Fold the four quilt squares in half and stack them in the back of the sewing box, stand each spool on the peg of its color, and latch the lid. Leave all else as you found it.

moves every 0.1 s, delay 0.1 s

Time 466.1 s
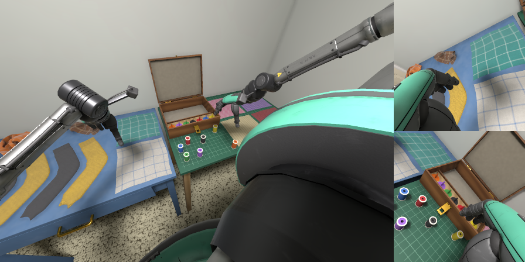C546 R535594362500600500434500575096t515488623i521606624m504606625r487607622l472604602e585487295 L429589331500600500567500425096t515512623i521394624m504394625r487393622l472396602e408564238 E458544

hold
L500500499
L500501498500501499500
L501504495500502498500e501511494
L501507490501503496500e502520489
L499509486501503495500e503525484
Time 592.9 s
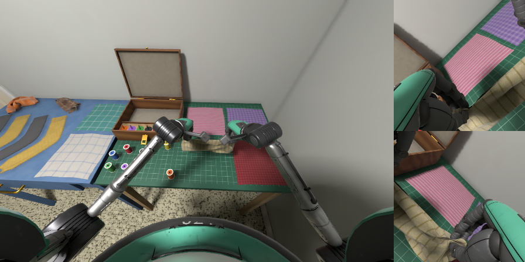C550 R536616334497599512481488597004t515536623i521552625m504558625r487551622l473553609e582602237 L492615336503599512477512403000t515461623i522447625m504445625r488451621l473449609e425602254 E500548

R501487513506500499500m500499500 L499486512506500500500
R500485514507500500500 L499485514507500500500
R501484514508500500500 L500484515508500500500
R501484514508501500500i499496499 L500484515508500500500
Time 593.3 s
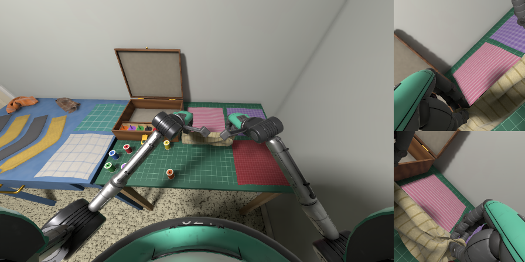C550 R536609340498597522481478596004t515537623i521553625m504558625r487551622l473553609e582602240 L492609343503598522477522405000t515461623i522447625m504445625r488451621l473449609e426601256 E500548

R501484515508501500500l500499500 L500485515508500499500
R501484515508500500500 L499485515508500500500
R501486513507500500500 L499486513507500500500
R501488511506500500500 L499488511506500500500
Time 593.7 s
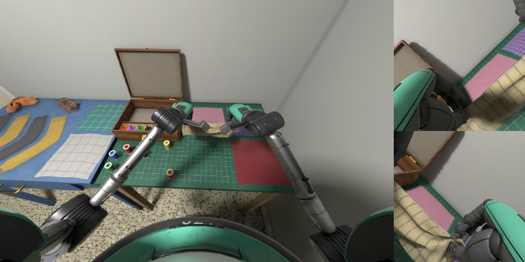C550 R536603347498594533482467593003t515537623i520553625m504558625r487551622l473552609e581602243 L492602349503595532477532408000t515461623i522447625m504445625r488451621l473449609e426600259 E500548

R501491508505500500500 L499491509505500500500
R501494505503500500500 L500493506503500500500
R501496503502500500500t500504499 L500496503502500500500e497498503
hold
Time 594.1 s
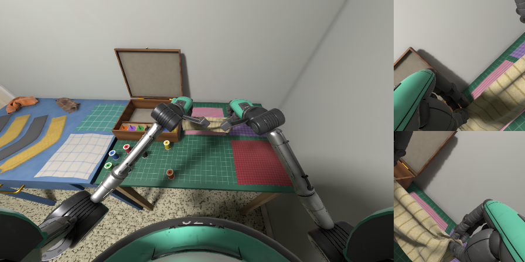C550 R537600350498593538482463591003t515537623i520553625m504558625r487551622l473552609e581602244 L492599352503593537477537410000t515461623i522447625m504445625r488451621l473449609e426599261 E500548

hold
Ri500496499m501499500
hold
Rr500499500
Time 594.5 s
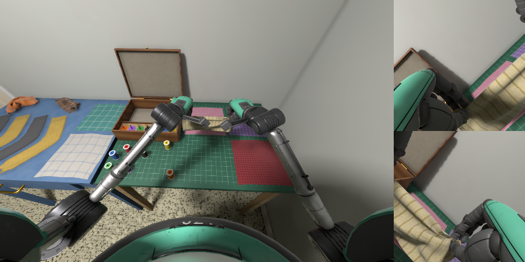C550 R537600350498592538482462591002t515538623i521552625m504557625r487551622l473552609e581602244 L492599352503593538477537410000t515461623i522447625m504445625r488451621l473449609e425599261 E500548

Rm500499500l500499500
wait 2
Rt501504500i500496499
hold
Rt501504499r500499500
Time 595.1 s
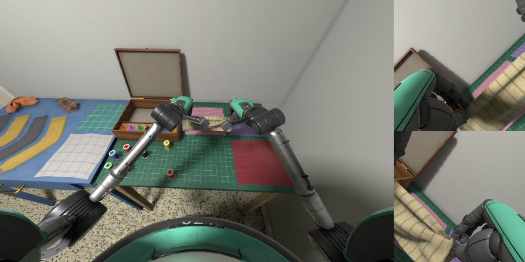C550 R537600350498592538482462591001t515538624i521552626m504556625r487550622l473551609e581602244 L492599352503593538477537410000t515461623i522447625m504445625r488451621l473449609e425599261 E500548

Rt500505498i499494498m500498499r500498500l500499500
B503503501
B510511504
Rt501505499m500499500l500499500 B519520508
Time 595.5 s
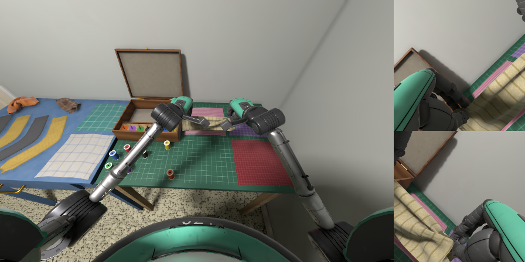C550 R536599350498592538482462591000t515538623i521552626m504555624r487548622l473550609e580602245 L491599353503592538477538410000t515461623i522447625m504445625r488451621l473449609e424599262 E500548

B527528511
B533534513
B534536514
Ri500494498 B532534513
